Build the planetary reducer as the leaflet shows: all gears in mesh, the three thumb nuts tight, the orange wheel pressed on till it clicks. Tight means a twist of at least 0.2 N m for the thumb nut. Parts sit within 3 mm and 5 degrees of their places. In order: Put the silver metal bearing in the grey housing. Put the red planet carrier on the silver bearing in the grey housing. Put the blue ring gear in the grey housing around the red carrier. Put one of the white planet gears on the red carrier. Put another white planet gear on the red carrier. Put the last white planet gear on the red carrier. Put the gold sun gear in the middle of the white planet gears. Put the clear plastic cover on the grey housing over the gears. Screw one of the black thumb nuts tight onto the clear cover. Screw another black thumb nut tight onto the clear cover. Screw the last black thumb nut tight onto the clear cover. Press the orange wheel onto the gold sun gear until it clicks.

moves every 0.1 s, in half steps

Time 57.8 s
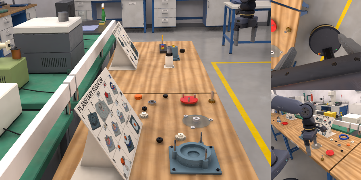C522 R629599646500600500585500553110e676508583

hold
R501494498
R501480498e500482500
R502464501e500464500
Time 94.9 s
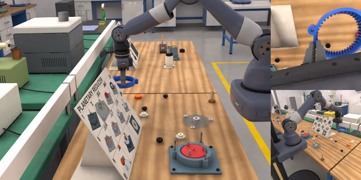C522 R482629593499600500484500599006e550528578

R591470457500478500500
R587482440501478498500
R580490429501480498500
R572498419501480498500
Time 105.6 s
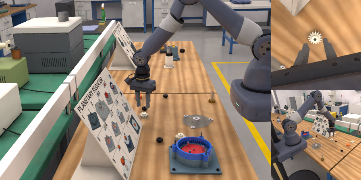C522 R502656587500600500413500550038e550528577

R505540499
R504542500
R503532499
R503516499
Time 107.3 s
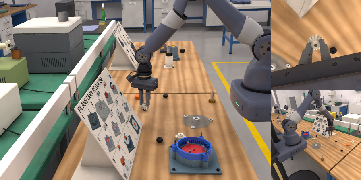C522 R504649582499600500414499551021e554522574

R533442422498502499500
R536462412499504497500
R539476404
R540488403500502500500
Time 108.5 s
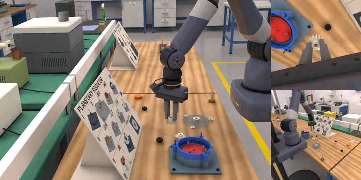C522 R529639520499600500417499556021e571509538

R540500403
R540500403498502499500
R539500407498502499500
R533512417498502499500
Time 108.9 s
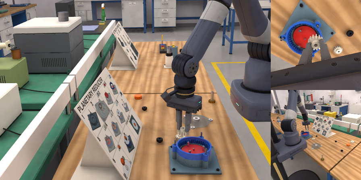C522 R537639498500600500418499558021e576511526

R527526435498502499500
R516534465
R506532490
R499520502
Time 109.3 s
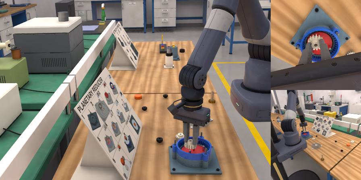C522 R541646489500600500419500558021e575516519

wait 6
R501498503
hold
hold
hold
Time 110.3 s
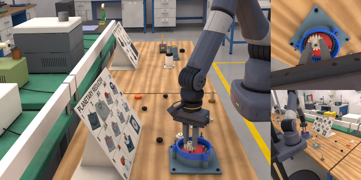C522 R541647489500600499419500558021e574516518

R500500500502502501500
R501502498
R501504498500502500500
R500506500
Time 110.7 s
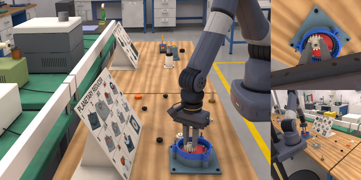C522 R541648489500600500420500560021e574517518

R501508503
R501506503
R502504501
R502504501
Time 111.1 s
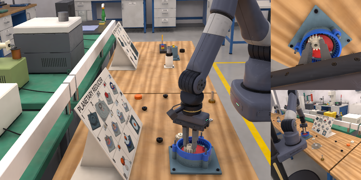C522 R541649489500600500420500560021e573518517

R502506501
R501508503
R501508503
R501510503
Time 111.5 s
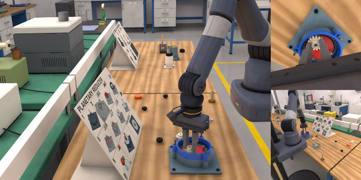C522 R541651489500600500420500560021e572519516

R502510501
R502510501
R502510501
R501510503
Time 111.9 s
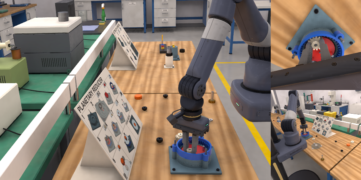C522 R541654489500600500420500560021e571521515

hold
R502498501
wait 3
R501498503
hold
R501498503500500500514
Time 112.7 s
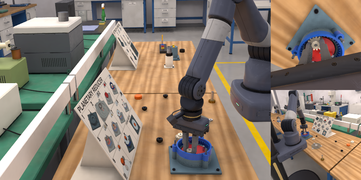C522 R541654489500600500420500560021e571521515

R501500503500500500507
hold
R502498501
R502494501
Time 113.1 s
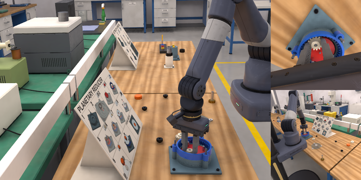C522 R541654489500600500420500560028e571521515

R502472501
R500448507500498500500
R500438531500482500500
R497444559500464500510
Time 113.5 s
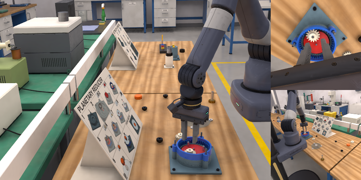C522 R541643493500600500414500552028e575515520

R496468584500454500500
R494488599500450500500
R494498604500450500500
R496502605500450500500
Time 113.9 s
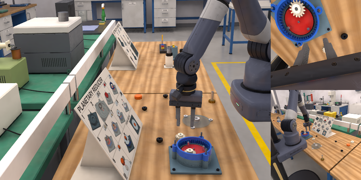C522 R539641514500600500401500517038e575509532

R495508606500450500500
R493518601502450501500
R495540579502454501500
R498560555502458501500
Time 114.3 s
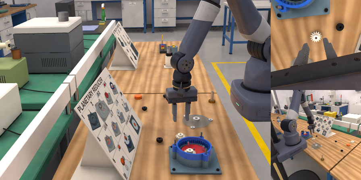C522 R538647533500600500402500481038e569509543

R499556529502468501500
R502542513500478500500
R501522503500488500500
hold
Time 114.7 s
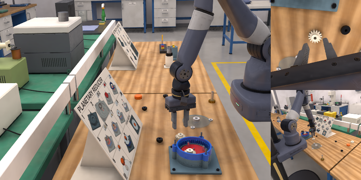C522 R538655536500600500406500467038e561516543

hold
R502498501
R502502501
R504520498
R505540496
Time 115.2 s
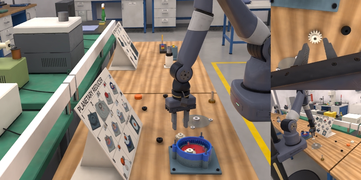C522 R538657536500600500406500467038e560517542

R504542498
R501532498
R500516500
hold
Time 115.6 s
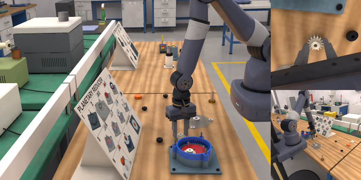C522 R538664535500600500406500467038e555523540

hold
R503498502500500500472
hold
hold
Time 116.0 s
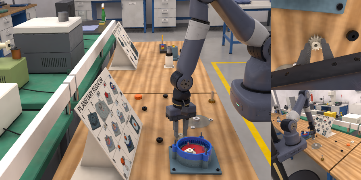C522 R539664535500600500406500467024e555523540

hold
hold
hold
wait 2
R500474500499490502500
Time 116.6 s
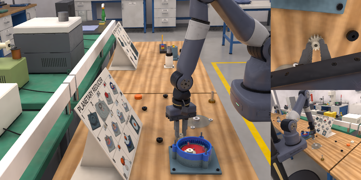C522 R539664535500600500406500466021e555523540

R501444498499478502500
R507422488500458500500
R513412475501442498500
R521420454500436500500
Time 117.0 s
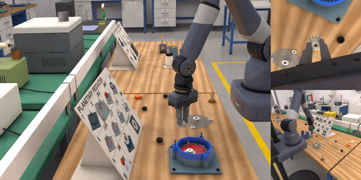C522 R540646531499600500424500435021e567511541

R526436434500434500500
R532460419500434500500
R536480409498434499500
R536492405498434499500
